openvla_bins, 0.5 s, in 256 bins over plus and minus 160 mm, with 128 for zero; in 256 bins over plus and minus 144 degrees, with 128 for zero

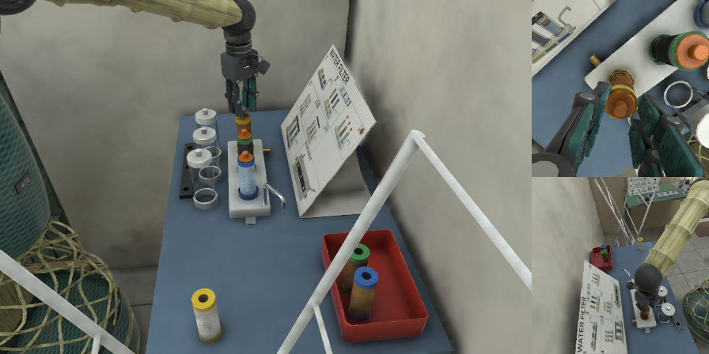R -62 -189 1102, 2 77 63, -77 41 -48, 32. Camera 721, -3 -78 -63

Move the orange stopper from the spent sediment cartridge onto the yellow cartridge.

128 134 132 128 128 128 74
